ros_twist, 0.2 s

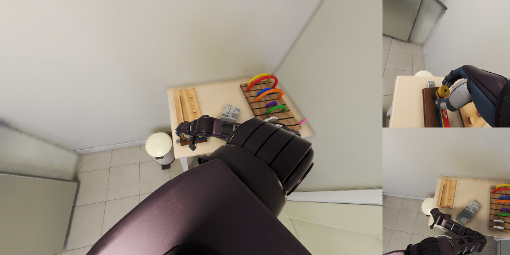R 322 -185 47, 0 0 -100, 95 30 0, 32, tips 13 18 105, 20 62 105, 6 62 106, -8 35 49, -18 33 45. Base. Head -40 62. Camera 99 -45 628, 36 -31 -88, -65 -76 0

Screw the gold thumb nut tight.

twist: {linear: {x: 0.000, y: 0.000, z: 0.000}, angular: {x: 0.00, y: 0.00, z: 0.00}}
gripper: {position: 0.033}
thumb: {thumb_x: -0.005, thumb_y: 0.002, thumb_z: 0.000}
index: {index_x: -0.001, index_y: -0.008, index_z: 0.000}
middle: {middle_x: 0.000, middle_y: 0.000, middle_z: 0.000}
ring: {ring_x: 0.000, ring_y: -0.002, ring_z: 0.011}
little: {little_x: -0.001, little_y: 0.000, little_z: 0.010}
cmd_vel: {linear: {x: 0.000, y: 0.000}, angular: {z: 0.00}}
head: {pan: 0.00, tilt: 0.00}
